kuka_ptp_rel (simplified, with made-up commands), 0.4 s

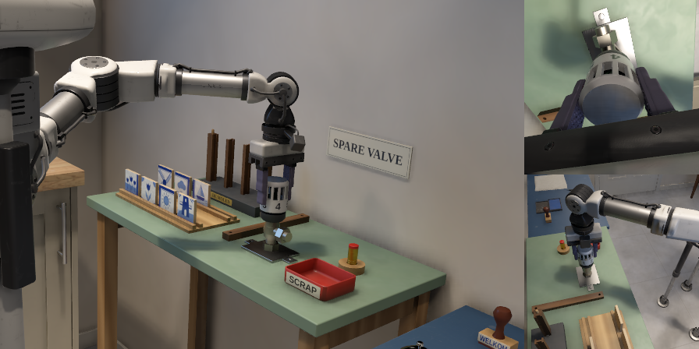R joints -22 108 94 82 -108 -89 -125, 784 -197 125, 0 -1 -100, -91 41 -1, 56. Torso joints 606. Camera -401 -751 521, 87 43 -26, 46 -89 6

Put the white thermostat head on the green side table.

PTP_REL {A1 0.40, A2 2.31, A3 2.86, A4 -0.51, A5 -3.13, A6 1.99, A7 -36.24}
GRIP(45.9)
